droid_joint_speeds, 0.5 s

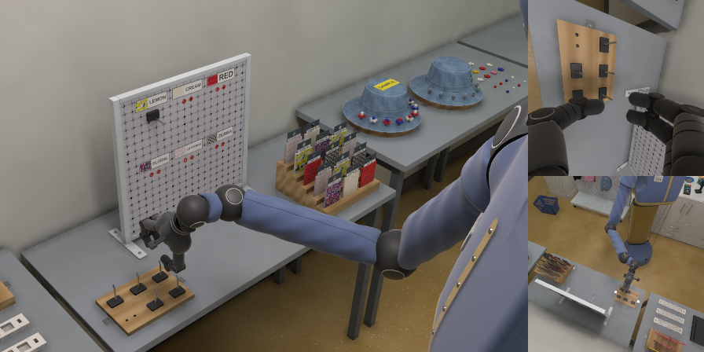R joints 20 23 -14 96 -34 -81 74, 884 -344 932, 51 -24 -82, 74 -36 57, 34, tips 0 -29 158, 15 28 160, -15 27 160. Torso joints 915. Base. Camera 221 834 2076, 26 -79 -56, -94 -34 5

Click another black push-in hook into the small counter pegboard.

[0.10, -0.56, 0.58, -0.44, -0.30, -0.36, -0.35, 0.78, 0.000, 0.000, 0.000, 0.000, 0.000, 0.000, 0.000, 0.000, 0.000, 0.000, 0.000, 0.000, 0.000]
